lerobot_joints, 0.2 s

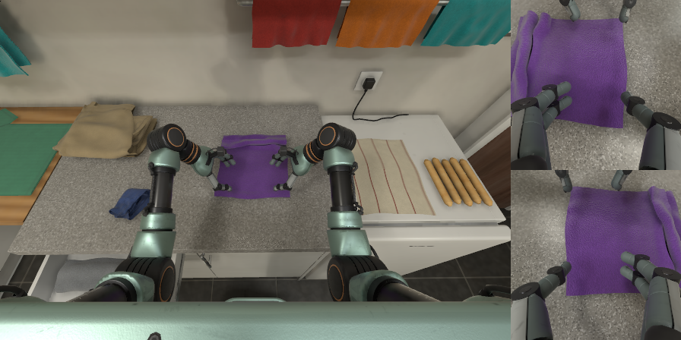R joints 16 -6 92 28 -100 6, 520 -68 210, 9 56 -82, 99 1 11, 72, tips 0 -45 145, 12 44 147, -12 44 146. L joints 16 -4 93 31 -100 7, 519 86 210, 9 -56 -82, -99 -1 -11, 72, tips 0 45 145, 12 -44 146, -12 -44 146. Torso joints 840. Base. Head 0 56. Camera 125 0 829, 56 0 -83, 0 -100 0
{"right_j1.pos": 16.4, "right_j2.pos": -6.4, "right_j3.pos": 92.1, "right_j4.pos": 28.2, "right_j5.pos": -100.4, "right_j6.pos": 6.5, "right_grip.pos": 57, "right_thumb_x.pos": 0.0, "right_thumb_y.pos": -45.0, "right_thumb_z.pos": 145.4, "right_index_x.pos": 11.5, "right_index_y.pos": 43.8, "right_index_z.pos": 146.6, "right_middle_x.pos": -11.5, "right_middle_y.pos": 44.1, "right_middle_z.pos": 146.3, "left_j1.pos": 15.9, "left_j2.pos": -3.5, "left_j3.pos": 93.1, "left_j4.pos": 31.2, "left_j5.pos": -100.2, "left_j6.pos": 7.3, "left_grip.pos": 57, "left_thumb_x.pos": 0.0, "left_thumb_y.pos": 45.4, "left_thumb_z.pos": 145.3, "left_index_x.pos": 11.5, "left_index_y.pos": -43.6, "left_index_z.pos": 146.4, "left_middle_x.pos": -11.5, "left_middle_y.pos": -43.5, "left_middle_z.pos": 146.5, "t1.pos": 840.1, "forward.pos": 0.0, "left.pos": 0.0, "turn_left.pos": 0.0, "pan.pos": 0.0, "tilt.pos": 56.1}

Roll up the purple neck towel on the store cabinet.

{"right_j1.pos": 16.1, "right_j2.pos": -6.6, "right_j3.pos": 91.8, "right_j4.pos": 28.1, "right_j5.pos": -100.3, "right_j6.pos": 6.5, "right_grip.pos": 63, "right_thumb_x.pos": 0.0, "right_thumb_y.pos": -49.0, "right_thumb_z.pos": 145.4, "right_index_x.pos": 11.5, "right_index_y.pos": 47.9, "right_index_z.pos": 146.6, "right_middle_x.pos": -11.5, "right_middle_y.pos": 48.1, "right_middle_z.pos": 146.3, "left_j1.pos": 15.5, "left_j2.pos": -3.7, "left_j3.pos": 92.9, "left_j4.pos": 31.0, "left_j5.pos": -100.2, "left_j6.pos": 7.2, "left_grip.pos": 62, "left_thumb_x.pos": 0.0, "left_thumb_y.pos": 48.4, "left_thumb_z.pos": 145.3, "left_index_x.pos": 11.5, "left_index_y.pos": -47.6, "left_index_z.pos": 146.4, "left_middle_x.pos": -11.5, "left_middle_y.pos": -47.5, "left_middle_z.pos": 146.5, "t1.pos": 840.1, "forward.pos": 0.0, "left.pos": 0.0, "turn_left.pos": 0.0, "pan.pos": 0.0, "tilt.pos": 56.1}
